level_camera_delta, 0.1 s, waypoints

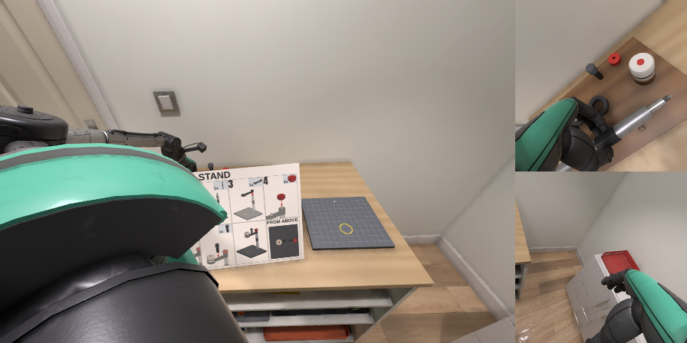R 471 205 -96, 0 100 0, 78 0 62, 96, tips 15 -12 123, 21 106 124, 4 106 125, -13 107 122, -28 104 102. L -285 509 585, 0 95 -31, 2 -31 -95, 19, tips 15 -26 124, 23 -61 126, 6 -61 125, -9 -40 60, -21 -39 54. Base. Head 52 36. Camera 593, -2 61 79, 100 4 0

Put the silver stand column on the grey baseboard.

R500500500500500500500 L551476499500498500486t501481494i498511497m500510496r500499497l500500499 B500500499 E499500
